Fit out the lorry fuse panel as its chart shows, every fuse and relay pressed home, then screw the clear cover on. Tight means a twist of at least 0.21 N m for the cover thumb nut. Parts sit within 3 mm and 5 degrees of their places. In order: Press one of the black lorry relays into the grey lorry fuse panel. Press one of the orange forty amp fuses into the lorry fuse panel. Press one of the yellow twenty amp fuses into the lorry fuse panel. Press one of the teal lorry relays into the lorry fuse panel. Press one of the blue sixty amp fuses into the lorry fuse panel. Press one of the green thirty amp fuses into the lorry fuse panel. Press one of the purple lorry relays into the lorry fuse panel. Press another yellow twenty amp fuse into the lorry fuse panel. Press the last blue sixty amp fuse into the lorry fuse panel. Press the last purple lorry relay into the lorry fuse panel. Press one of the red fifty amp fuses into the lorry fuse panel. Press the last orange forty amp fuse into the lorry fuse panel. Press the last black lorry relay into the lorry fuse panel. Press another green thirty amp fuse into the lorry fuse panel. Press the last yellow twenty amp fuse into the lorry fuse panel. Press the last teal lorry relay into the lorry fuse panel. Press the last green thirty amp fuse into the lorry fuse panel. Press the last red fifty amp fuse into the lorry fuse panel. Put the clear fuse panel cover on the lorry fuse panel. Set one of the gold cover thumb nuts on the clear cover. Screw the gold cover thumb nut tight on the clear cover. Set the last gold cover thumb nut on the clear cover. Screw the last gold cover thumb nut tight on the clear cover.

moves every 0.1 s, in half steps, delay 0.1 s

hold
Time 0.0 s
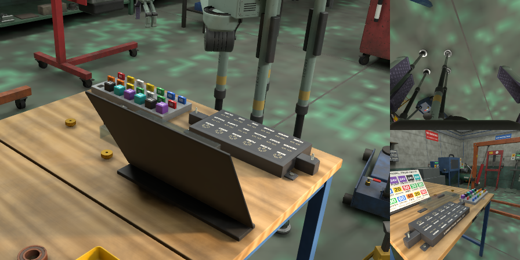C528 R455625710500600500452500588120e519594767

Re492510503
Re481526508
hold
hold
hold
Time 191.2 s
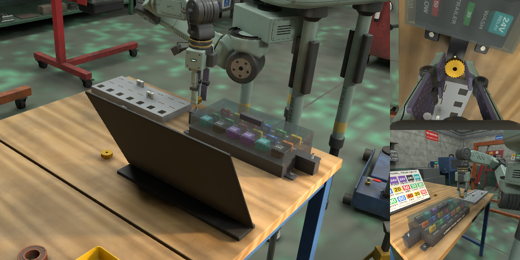C528 R508636556500600500458500409028e469591636

hold
hold
hold
R500504498e502496500
R500508498e502496500
R500512500
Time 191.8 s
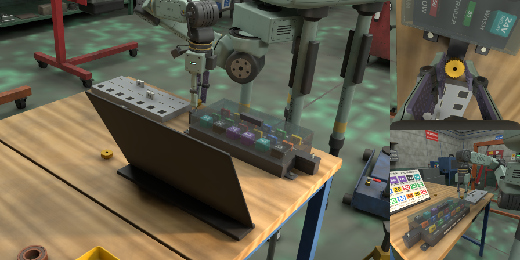C528 R508637556500600500458500409028e469591636

R500512500
R500508500
hold
hold
R500504500
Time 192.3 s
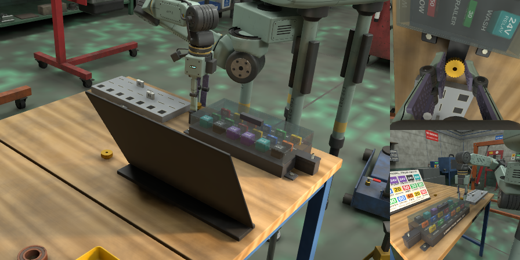C528 R508639556500600500458500409028e469592636

R500508500500506500500
R500506500500542500500e504494504
R500502498500582502500e506488501
R500502498500600502500e500498500
R500502500498604500500e500504500
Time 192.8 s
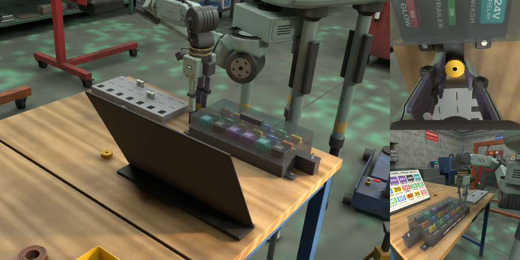C528 R508640556500600501420500441028e469591637

R500502500498604500500e498506500
R500502500498604502500e498504498
R500502500498606502500e502498500
R500502500498604502500e504494502
R502502500500604502500e500496500
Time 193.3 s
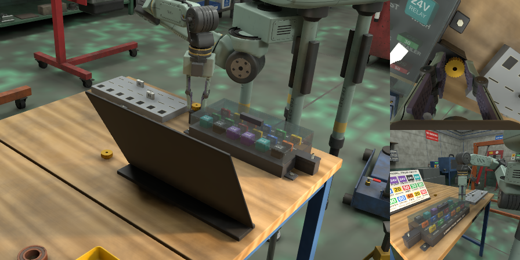C528 R508640556500600500406500533028e469591637

R502502500500604502500e500498498
R502502500500604502500e502494500
R502502498500604502500e502492500
R502502498500604502500e498498498
R502500498500606500500e493508495
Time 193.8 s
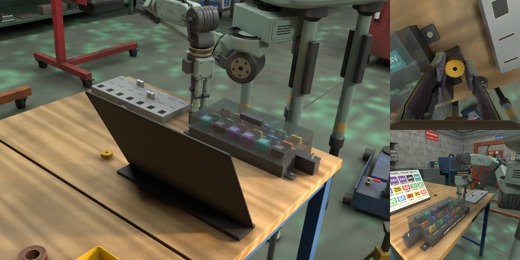C528 R508640556499600501475499597028e469590637

R502500498500604500500e495506494
R502500498500602502500e504488502
R502500498498604502500
R502500498498598500500e517474510
R502500498498562500500
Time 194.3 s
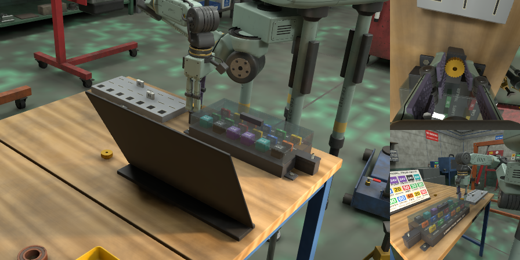C528 R508640556499600501565500576028e472587638

R502500498498522500500e498504498
hold
hold
R502500498500500500510
R500500498500500500508
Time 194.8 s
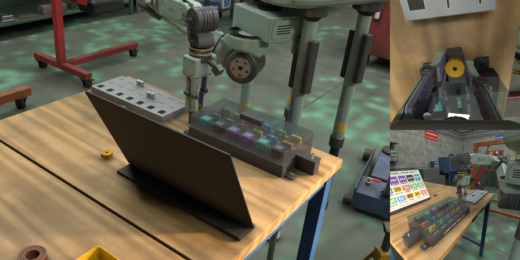C528 R508640556499600502572499569028e472587638

R500500498498498500500
hold
R500500500500492500500
R502500500500454500500
R500500500500412500500
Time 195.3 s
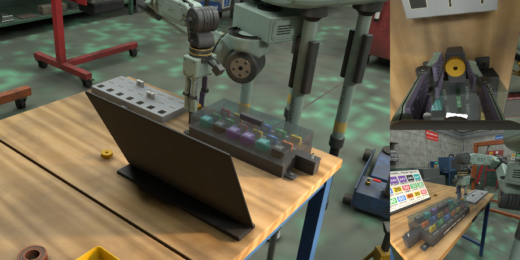C528 R508640556499600501561500579036e470590637

R500502500500392500500
R500502500502388500500e474550474
R500500500502392500500e495510492
R500498500502390500500e500498500
R500500500502390500500e498502498
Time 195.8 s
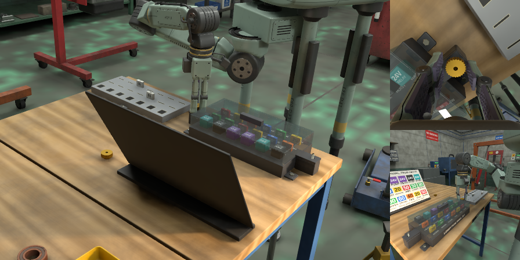C528 R508640556499600501465499594036e465600632

R500500500500388500500e500502500
R500500500500388500500e500502502
R500500500502388500500e502494504
R500500500502388500500e500498500
R500500500502390498500e498504498
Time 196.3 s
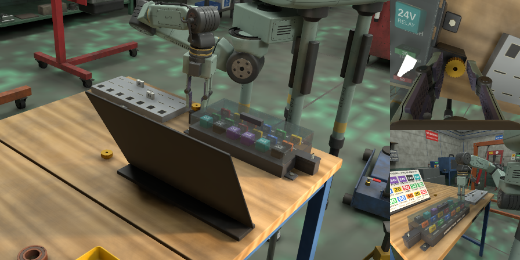C528 R508640556499600500401499516036e465600632

R500500500500388498500e498506502
R500500500500388500500e500500500
R500500500500388500500e504492502
R500500500502390500500e500498500
R500500500500388500500e500504496
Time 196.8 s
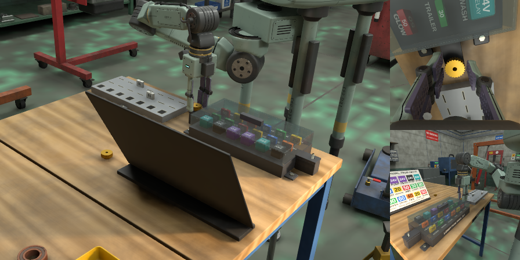C528 R508640556500600501436500423036e464600632

R500500500500390500500e500502498
R500500500500390500500e500500500
R500500500502388500500e500496502
R500500500502388500500e500498500
R500500500502388498500e500500498
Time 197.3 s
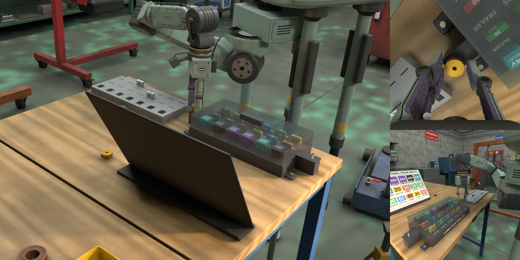C528 R508640556499600501535501406036e464600632

R500498500500390498500e502498500
R500500500500390500500e498502502
R500500500500388500500e502496502
R500500500502388500500e495508494
R500500500502390500500e482538478
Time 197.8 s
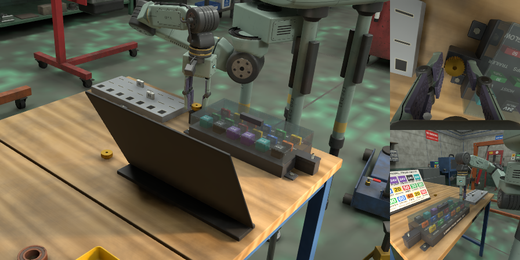C528 R508640556499600501598501482036e464601631

R500500500500398498500e479556466
R500500500500436500500
hold
R500500500500496500500
R498500500500500500464
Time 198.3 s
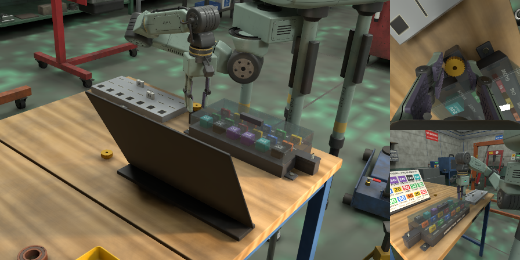C528 R508640556499600501595500532036e461609627

hold
R500500500
hold
hold
hold
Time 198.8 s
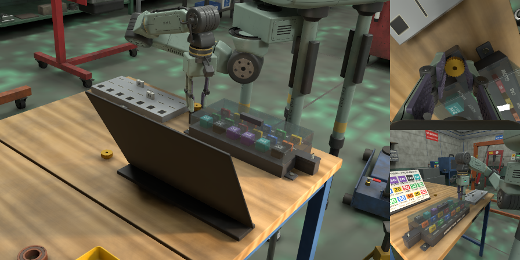C528 R508640556499600501595500532028e461609627

hold
hold
R498500500500508500500
R498500500500548500500e512470519
R500500500500590500500e523442534
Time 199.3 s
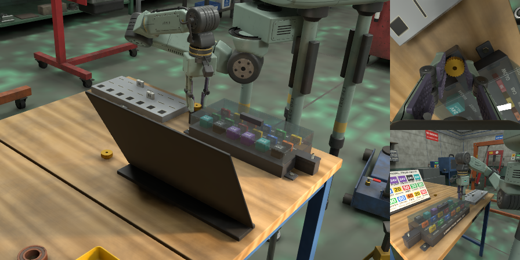C528 R508640556500600501598500518028e462606628

R500500500500608500500e530430539
R500500500500610502500
R498500500500614502500
R498500500498612502500e520468518
R500500500498612502500e509488507
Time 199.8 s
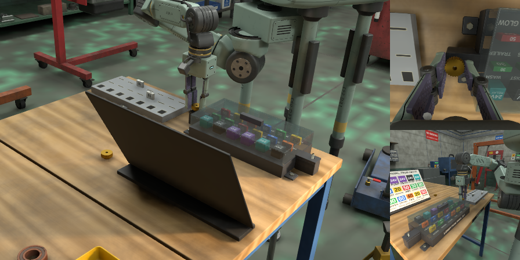C528 R508640556500600501566501425028e469592636

R500500500500610502500e502496500
R500500500500610500500e502498500
R500500500500610500500e498504498
R500500500500614502500e500498500
R500500500500610502500e502494502
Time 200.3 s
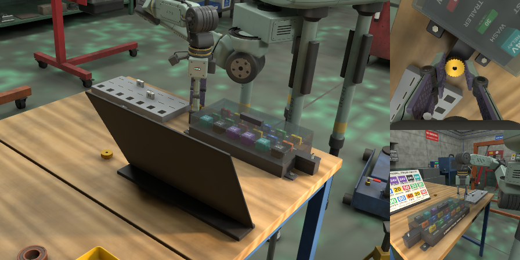C528 R508640556500600501468501405028e469591637

R500500500500610502500e502494502
R500500500498610500500e498506500
R500500500498610502500e498504500
R500500500498610502500e504494502
R500500498498612502500e502496502
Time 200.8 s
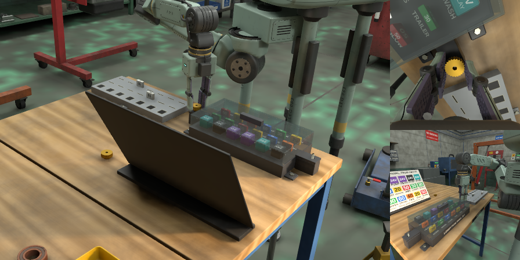C528 R508640556500600501402500479028e469591637

R500500498498612502500e502496500
R500500498498610502500e500500498
R500500498498612502500e498504496
R500500498500610502500e498500496
R500500498500614502500e504490500
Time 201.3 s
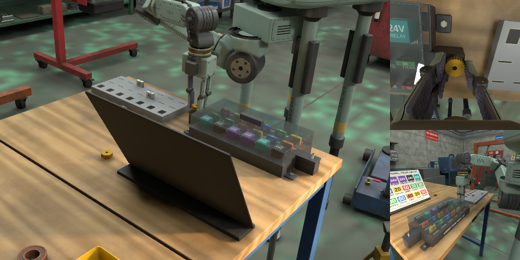C528 R508640556500600500432500574028e469591637

R500500498500612502500e502494498
R500500498500612502500e500498496
R500500498500610502500e500498496
R500500498500612502500e508484501
R500500498500610502500e513478505
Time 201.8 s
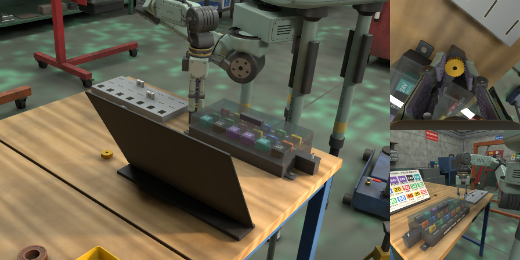C528 R508640556500600501530500595028e470590637

R498500498500602502500
R498500498500566502500
R498500498500524502500
hold
hold
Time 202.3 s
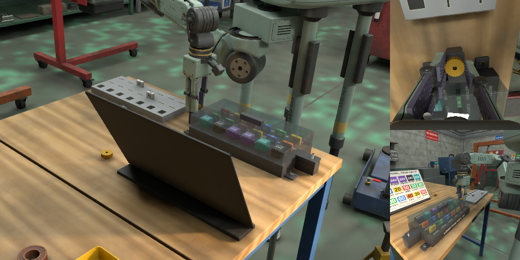C528 R508640556500600501572500570028e474584639

R498500500500500500510
R498500500500500500508
hold
hold
R502500500500474500500
R502500500500430500500
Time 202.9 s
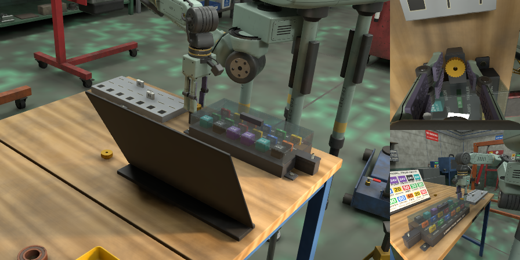C528 R508640556500600501571500571036e473586639

R500500500500398500500
R500500500500390500500
R500500500502392500500e471554471
R500502500502388500500e489520487
R500500500502388500500e498502498
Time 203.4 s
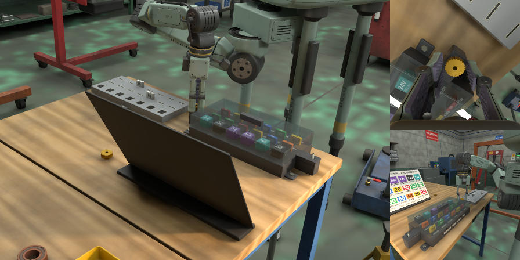C528 R508640556499600501485499599036e464600632

R500500500500388500500e500502500
R500500498500390500500e500500500
R500500498500388500500e500500500
R500500500502390500500e502494502
R500500500502388500500e500500500
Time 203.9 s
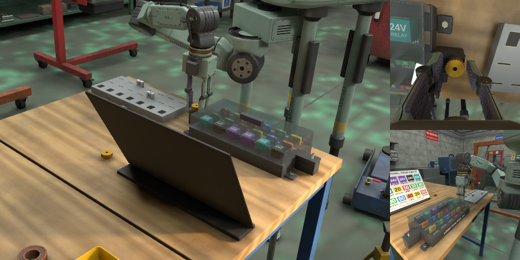C528 R508640556499600500407499537036e465600632

R500500500502388500500e498502500
R500500500500390498500e500502502
R500500500500390498500e500502502
R500500500500390500500e502496502
R500500500500388500500e502498498
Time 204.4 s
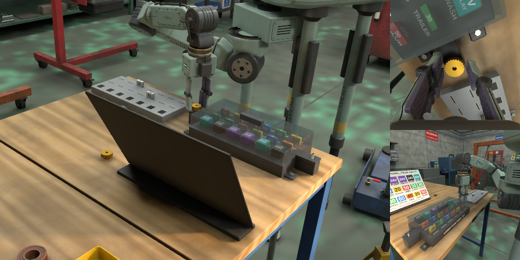C528 R508640556500600500422500438036e464600633

R500500500502390500500e498502498
R500500500502388500500e500498498
R500500500500388500500e500502498
R500500500500388500500e500498502
R500500500500390500500e500498500
